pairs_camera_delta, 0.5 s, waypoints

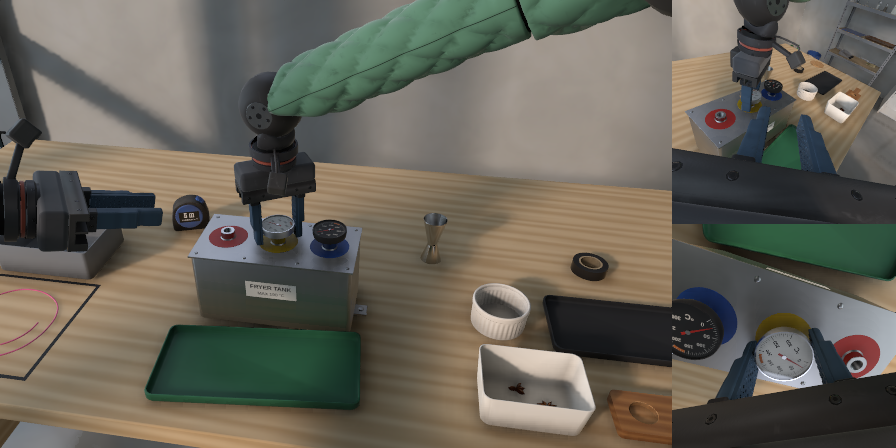R -90 12 877, -1 84 55, -93 19 -31, 52. L -229 -18 682, 85 -2 52, 46 49 -74, 30. Camera 637, 1 -84 -55

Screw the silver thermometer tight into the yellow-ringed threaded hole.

R: position x=-1 y=-2 z=+0 rotation rx=-0.9 ry=+46.4 rz=+30.4 grip=-10 | L: position x=+0 y=+0 z=+0 rotation rx=+0.1 ry=-0.3 rz=+0.4
